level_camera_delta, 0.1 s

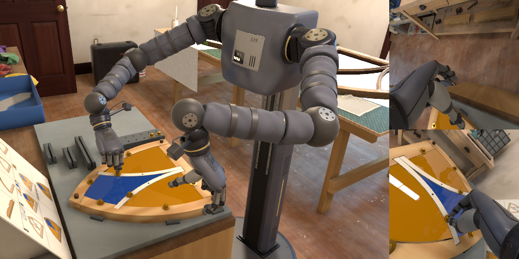R -232 687 993, 1 100 -3, 55 -3 -83, 0, tips 15 40 123, 17 54 124, 6 44 66, -10 42 59, -22 41 53. L 23 561 674, -32 94 10, -90 -34 29, 84, tips 3 26 115, 21 -73 126, 2 -74 126, -10 -40 67, -22 -39 60. Base. Camera 761, 2 47 88, 100 -3 0

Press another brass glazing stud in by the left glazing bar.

R500499500500500500501t500496501i500503501m500499505r500499504l500499504 L500500500500500500499t499500500i500500500m500500500r500500500l500500499 B500500500
